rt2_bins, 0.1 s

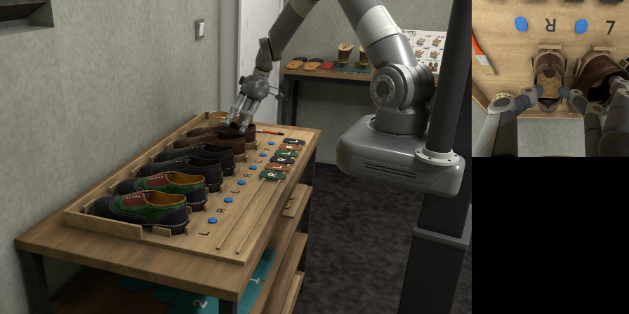R 640 -253 120, 30 8 -95, -19 98 2, 28, tips 0 -26 176, 30 112 167, 0 25 178, -30 115 165. Base. Camera -135 1151 641, 46 -80 -39, -86 -50 2

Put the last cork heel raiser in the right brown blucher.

0 128 128 128 128 128 128 233 128 126 128 128 132 125 128 130 129 128 130 126 128 128 128
